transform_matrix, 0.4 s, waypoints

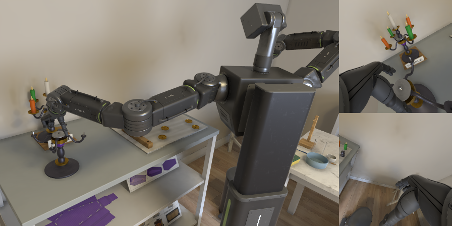R 482 -300 1184, 0 0 -100, 100 0 0, 81, tips 13 -10 103, 18 89 104, 3 90 105, -11 90 102, -24 88 86. L 188 762 1009, 7 -12 -99, -73 -68 3, 81, tips 13 10 103, 20 -90 104, 6 -90 105, -9 -34 55, -18 -33 50. Base. Camera -803 594 1543, 87 -25 -42, -24 -97 9
right matrix: 0.000 1.000 -0.002 0.482 1.000 0.000 -0.001 -0.300 -0.001 -0.002 -1.000 1.184; gripper: 0.081; thumb: 0.013 -0.010 0.103; index: 0.018 0.089 0.104; middle: 0.003 0.090 0.105; ring: -0.011 0.090 0.102; little: -0.024 0.088 0.086
left matrix: 0.677 -0.732 0.074 0.188 -0.722 -0.681 -0.122 0.762 0.140 0.029 -0.990 1.009; gripper: 0.081; thumb: 0.013 0.010 0.103; index: 0.020 -0.090 0.104; middle: 0.006 -0.090 0.105; ring: -0.009 -0.034 0.055; little: -0.018 -0.033 0.050
base: 0.000 0.000 0.000

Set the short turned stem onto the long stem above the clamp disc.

right matrix: 0.000 1.000 -0.002 0.482 1.000 0.000 0.001 -0.300 0.001 -0.002 -1.000 1.184
left matrix: 0.665 -0.744 0.071 0.203 -0.735 -0.668 -0.116 0.743 0.134 0.025 -0.991 1.018; gripper: 0.064; thumb: 0.013 -0.004 0.105; index: 0.020 -0.078 0.105; middle: 0.006 -0.077 0.105; little: -0.017 -0.033 0.050
